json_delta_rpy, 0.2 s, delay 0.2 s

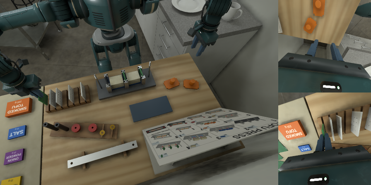R 405 -416 110, 1 -1 -100, 1 100 -1, 4. L 410 349 181, 0 1 -100, -100 0 0, 42. Base. Camera 794 -44 669, -44 12 -89, 28 96 -1

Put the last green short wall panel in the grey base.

{"right": {"position": {"x": -0.8, "y": 27.1, "z": 43.6}, "grip": 0.00}}
